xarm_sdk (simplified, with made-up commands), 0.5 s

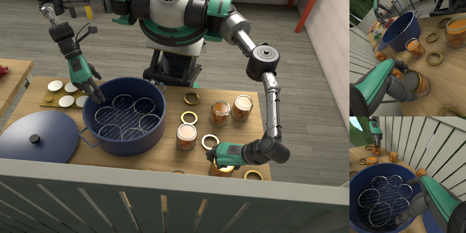R 508 -154 191, -16 30 -94, 88 48 0, 96, tips 15 -12 123, 24 105 125, 6 106 126, -10 40 66, -22 39 59. L 635 347 112, 0 0 -100, 17 98 0, 65, tips 15 -5 125, 24 -86 125, 5 -85 125, -10 -43 56, -22 -42 51. Base. Camera 1028 268 854, -57 -14 -81, -27 96 2
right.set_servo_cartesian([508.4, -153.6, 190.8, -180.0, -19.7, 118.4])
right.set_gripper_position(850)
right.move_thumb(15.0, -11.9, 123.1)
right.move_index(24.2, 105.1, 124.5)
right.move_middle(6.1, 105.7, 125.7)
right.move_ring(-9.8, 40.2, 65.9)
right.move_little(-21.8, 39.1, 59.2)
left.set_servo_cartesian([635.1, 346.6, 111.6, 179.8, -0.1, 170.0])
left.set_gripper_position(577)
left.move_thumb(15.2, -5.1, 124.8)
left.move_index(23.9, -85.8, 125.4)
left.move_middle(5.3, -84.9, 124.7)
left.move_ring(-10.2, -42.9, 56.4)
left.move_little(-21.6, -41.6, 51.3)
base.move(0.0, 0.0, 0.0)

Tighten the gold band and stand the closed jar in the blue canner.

right.set_servo_cartesian([460.4, -108.1, 187.0, -180.1, -48.6, 119.7])
right.move_thumb(15.0, -12.3, 123.5)
right.move_index(24.1, 105.0, 124.6)
right.move_middle(6.0, 105.9, 125.7)
right.move_ring(-9.8, 40.2, 66.0)
right.move_little(-21.6, 39.1, 59.2)
left.set_servo_cartesian([591.1, 272.9, 205.8, 180.4, -0.4, 204.0])
left.set_gripper_position(444)
left.move_thumb(18.3, -54.0, 113.5)
left.move_index(22.1, -61.2, 122.3)
left.move_middle(5.1, -61.4, 118.7)
left.move_ring(-10.3, -43.3, 55.8)
left.move_little(-21.0, -40.8, 51.7)
base.move(-0.1, 0.0, 0.0)
